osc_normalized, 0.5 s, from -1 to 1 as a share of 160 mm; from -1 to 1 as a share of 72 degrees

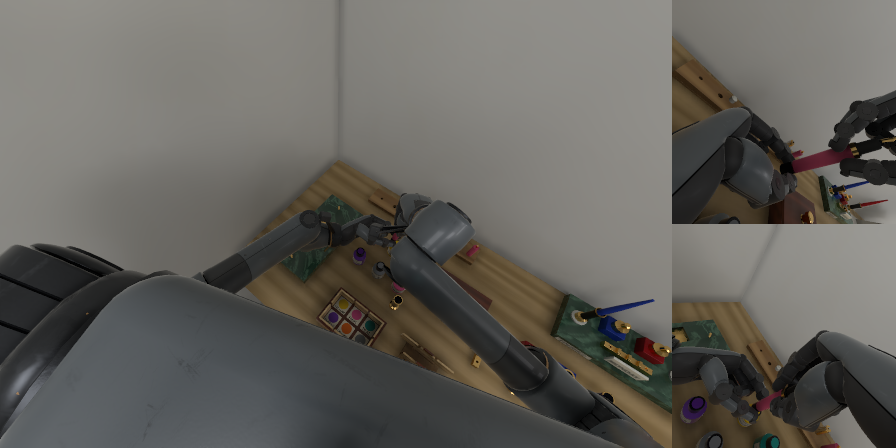R 436 -17 212, 2 3 -100, 99 16 3, 6, tips 17 35 123, 24 57 124, 6 58 124, -14 43 57. L 438 -12 137, -17 -98 -1, -95 17 28, 0, tips 16 -35 122, 24 -58 124, 6 -44 65, -13 -41 57. Base. Head 20 60. Camera 112 23 729, 47 17 -87, 34 -94 0

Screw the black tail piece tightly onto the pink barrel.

[0.000, 0.010, 0.001, 0.007, -0.004, -0.338, 1.00, 0.000, -0.010, 0.005, 0.000, 0.010, 0.008, 0.000, 0.000, 0.000, 0.000, 0.000, 0.000, 0.000, 0.000, 0.000, 0.000, 0.000, 0.000, 1.00, 0.000, 0.000, 0.000, 0.000, 0.000, 0.000, 0.000, 0.000, 0.000, 0.000, 0.000, 0.000, 0.000, 0.000, 0.000, 0.000, 0.000]
